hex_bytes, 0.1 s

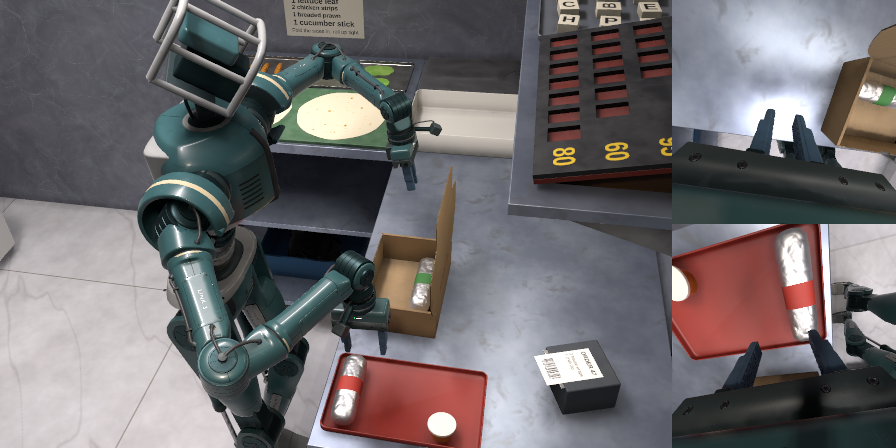R -12 1135 1016, 6 100 -1, -98 6 21, 62. L 125 1102 1535, 18 98 -13, -24 -9 -97, 24. Base. Camera 2128, -4 62 78, 100 6 0

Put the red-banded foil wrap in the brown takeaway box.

89486382A7CD7FE7FA6F2800800800800800800C7A800800800
